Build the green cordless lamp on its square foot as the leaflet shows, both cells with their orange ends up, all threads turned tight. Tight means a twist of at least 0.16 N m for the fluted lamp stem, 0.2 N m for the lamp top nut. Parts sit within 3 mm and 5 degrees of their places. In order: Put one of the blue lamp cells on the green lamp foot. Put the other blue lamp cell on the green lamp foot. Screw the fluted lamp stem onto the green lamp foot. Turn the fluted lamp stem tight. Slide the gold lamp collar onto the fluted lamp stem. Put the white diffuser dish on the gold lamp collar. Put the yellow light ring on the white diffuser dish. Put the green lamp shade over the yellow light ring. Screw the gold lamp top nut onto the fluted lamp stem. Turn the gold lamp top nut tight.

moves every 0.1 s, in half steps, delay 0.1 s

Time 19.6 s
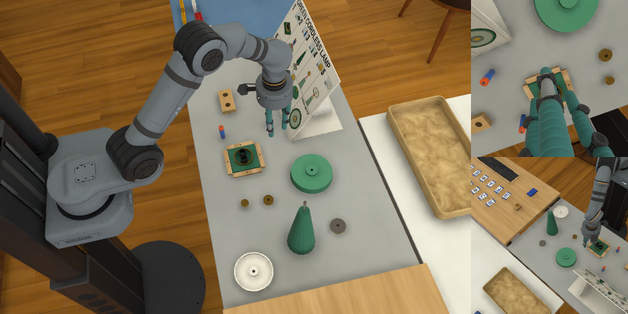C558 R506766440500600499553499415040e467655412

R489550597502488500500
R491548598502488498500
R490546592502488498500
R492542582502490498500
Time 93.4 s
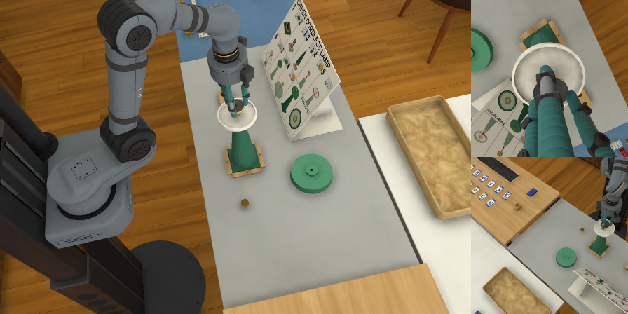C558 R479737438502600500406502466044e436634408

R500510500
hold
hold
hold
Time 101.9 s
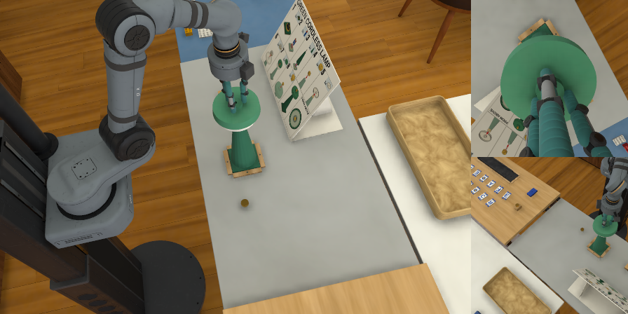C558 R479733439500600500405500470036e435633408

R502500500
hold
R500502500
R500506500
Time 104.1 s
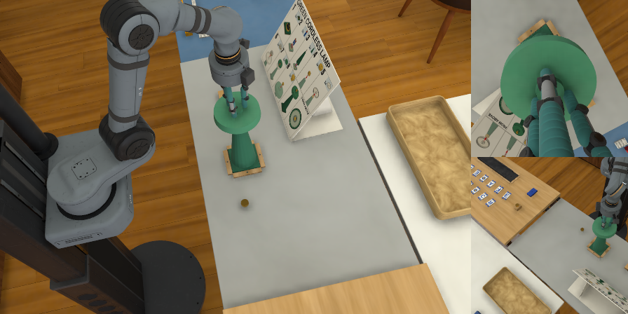C558 R479738438500600500405500470036e437634409

hold
R500506500
R500510500
R500508500
hold
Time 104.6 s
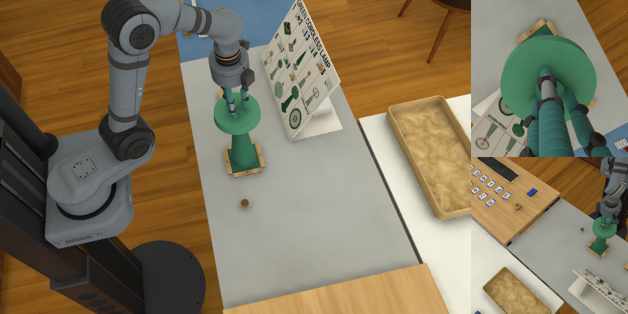C558 R479739438500600500405500470036e437634410

hold
R500498500
hold
hold
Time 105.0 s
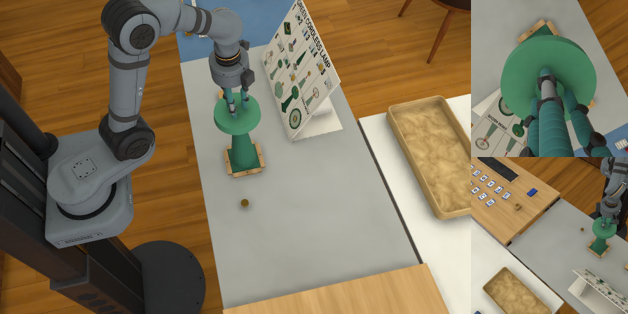C558 R479739438500600500405500470036e437634410

hold
R500500500500500500512
hold
hold
hold
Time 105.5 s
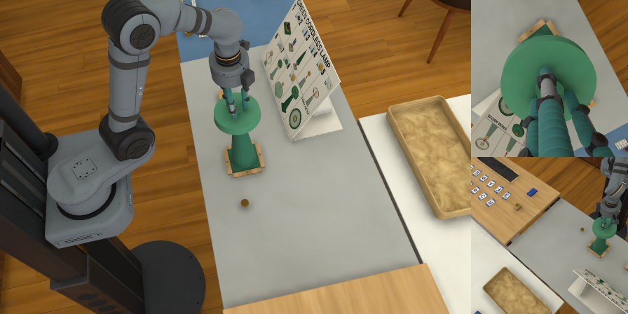C558 R479739438500600500405500470043e437634410

hold
hold
R500494500
R500478500
R501468494500498500500
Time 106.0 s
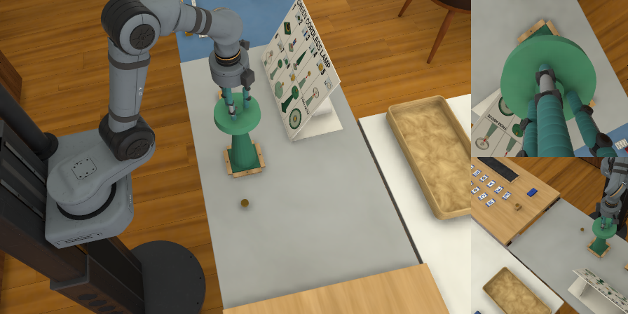C558 R479739438500600500405500470048e437634410

R501472478500492500500
R501484456500486500492
R502494432500478500500
R503506413500474500500
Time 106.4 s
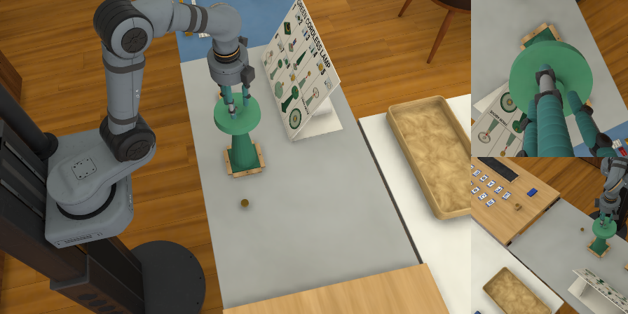C558 R479733434501600500406501465047e434633405

R504522406500472502500
R504540410498470502500
R504556418498468500500
R505568426500468500500
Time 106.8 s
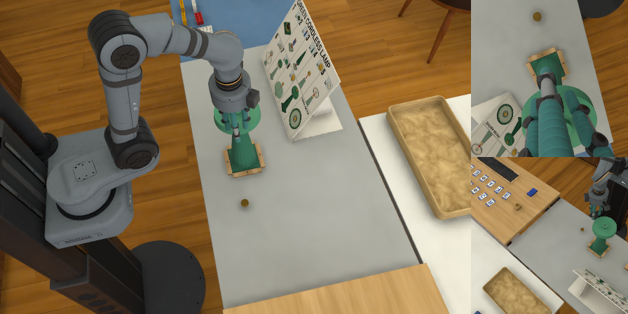C558 R479738414500600500416500446040e435631394

R504578434500470500500
R505584440498470500500
R504586448498468498500
R503590456500468498500
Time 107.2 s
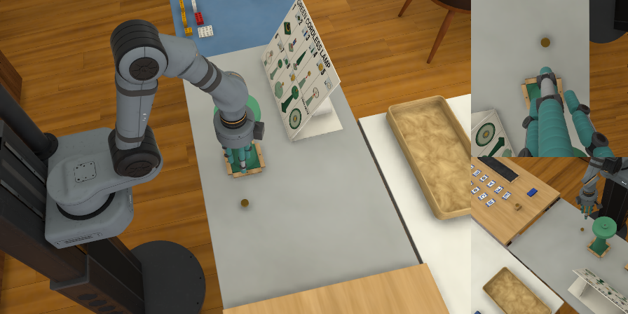C558 R480755400500600500431500427040e446634390

R502594462500470500500
R501596468500470500500
R501598482500470498500
R497592495498470498500
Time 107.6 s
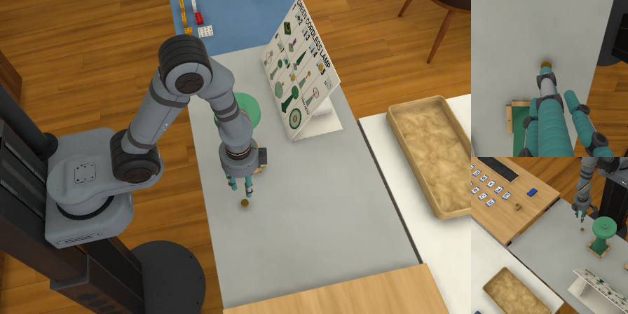C558 R480775391499600500450500413040e466644388

R494582511500474498500
R493566519500480498500
R495546521500486498500
R496528516500490498500
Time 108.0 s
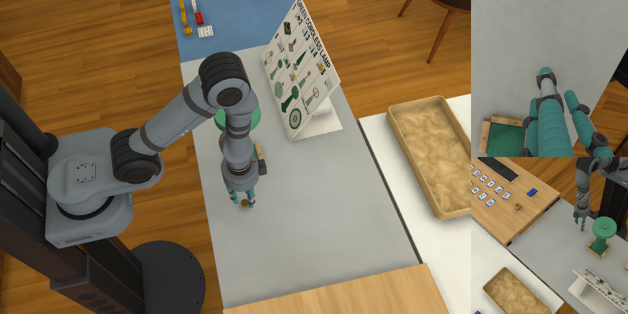C558 R479793392500600500468500405040e480660393

R497512508
hold
hold
hold
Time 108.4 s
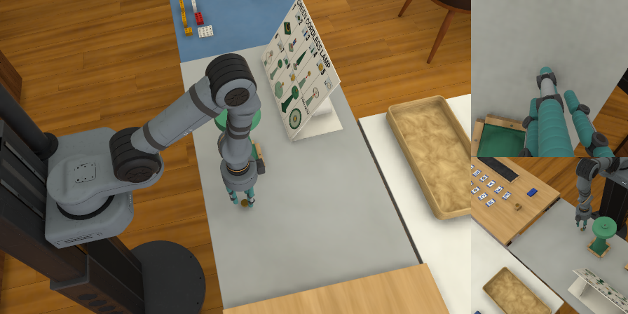C558 R479797394501600500472500404040e482664396

R499518504
R499534508500498500500
R499540508
R499536504500498500500
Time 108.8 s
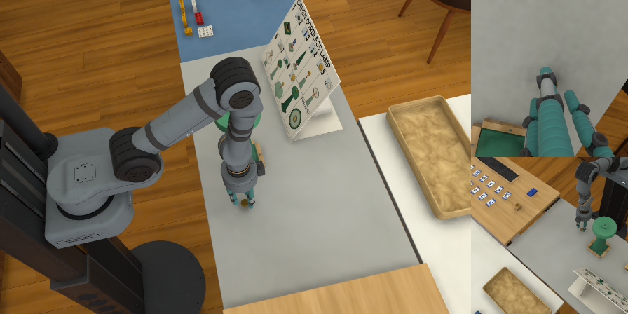C558 R479802395500600500473500404040e484668397

R500528500500498500500
R500520500500498500475
R500512500
hold
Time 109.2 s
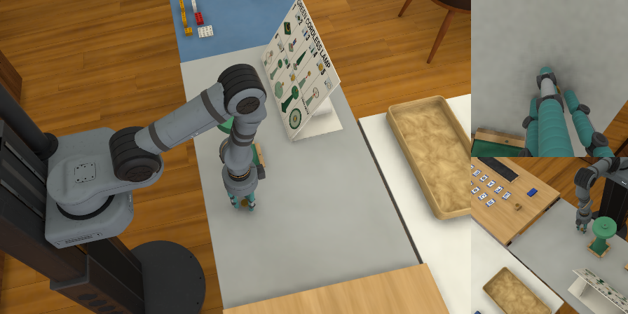C558 R478807396500600500474500403039e487675399

R498500500500502500500
hold
hold
hold
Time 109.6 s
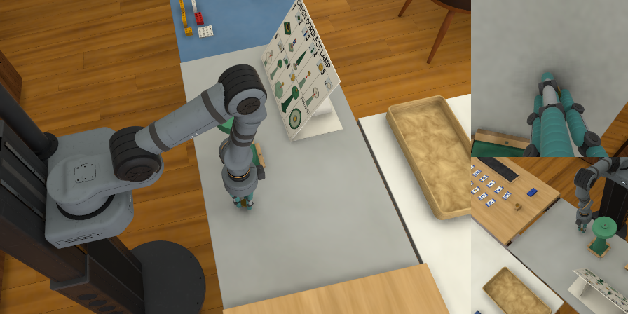C558 R478807396500600500473500404024e487675399

hold
hold
R500476500500494500500
R502450502500486500500
